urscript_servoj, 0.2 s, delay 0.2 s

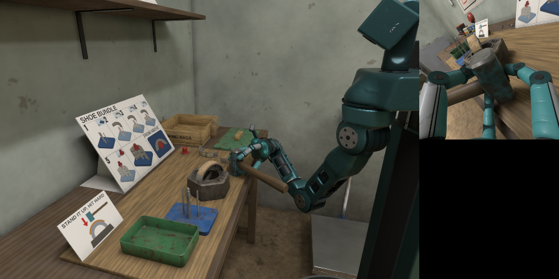R joints 65 22 101 130 -103 99, 411 -187 72, 78 60 -17, 23 -53 -82, 50, tips 0 -30 153, 30 18 153, -30 17 153. Torso joints 407. Base. Camera 483 731 501, 3 -94 -35, -100 -3 -2
servoj([1.1394, 0.3909, 1.7643, 2.2713, -1.8063, 1.7351])
rq_move(168)
set_thumb([0.000, -0.030, 0.153])
set_index([0.030, 0.018, 0.153])
set_middle([-0.030, 0.017, 0.153])
set_torso([0.407])
set_base([0.000, 0.000, 0.0000])

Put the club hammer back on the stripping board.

servoj([1.1397, 0.3904, 1.7609, 2.2703, -1.8098, 1.7312])
rq_move(203)
set_thumb([0.000, -0.018, 0.150])
set_index([0.019, 0.011, 0.149])
set_middle([-0.018, 0.010, 0.150])
set_base([0.000, 0.000, 0.0006])
